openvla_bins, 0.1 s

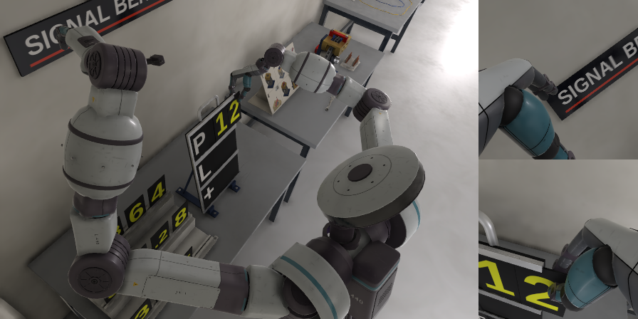R -12 -274 1557, -24 89 40, -84 -39 38, 4, tips 22 43 153, 30 68 155, 6 67 155. L -365 -220 841, -44 25 87, 53 85 3, 119, tips 21 14 152, 30 -130 154, 6 -130 154. Camera 1511, 11 -63 -77

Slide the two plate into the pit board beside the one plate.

128 128 128 128 128 128 51 128 125 128 128 132 128 128 132 128 128 128 128 128 128 128 255 128 128 128 128 128 128 128 128 128
